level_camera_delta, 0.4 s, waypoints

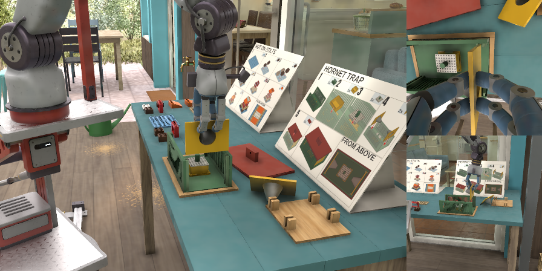R 11 295 885, -5 98 17, 25 17 -95, 0, tips 19 -7 146, 18 7 146, -18 7 146, -18 -7 146. Base. Camera 466, 0 34 94, 100 0 0

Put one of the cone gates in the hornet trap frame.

R499512500499500500500t500537472i500451453m500452455r500548456 B501500500
